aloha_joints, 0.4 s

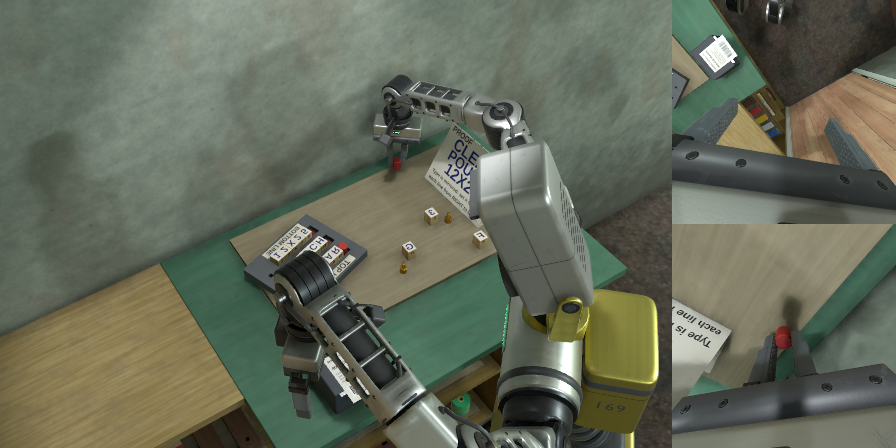R joints 95 72 -113 48 -77 77 -119, 406 -640 52, 0 0 -100, 100 5 0, 19. L joints -21 144 55 82 139 -110 37, 372 233 448, 0 0 -100, 0 100 0, 110. Torso joints 383. Base. Camera 160 836 1453, 18 -65 -74, -97 -23 -4
[-0.374, 2.513, 0.954, 1.429, 2.430, -1.916, 0.652, 1.00, 1.658, 1.261, -1.968, 0.845, -1.337, 1.351, -2.071, 0.18, 0.383, 0.000, 0.000, 0.000]

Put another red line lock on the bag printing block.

[-0.375, 2.513, 0.954, 1.428, 2.430, -1.916, 0.651, 1.00, 1.755, 1.263, -1.938, 1.142, -1.442, 1.416, -1.611, 0.00, 0.383, 0.000, 0.000, 0.000]
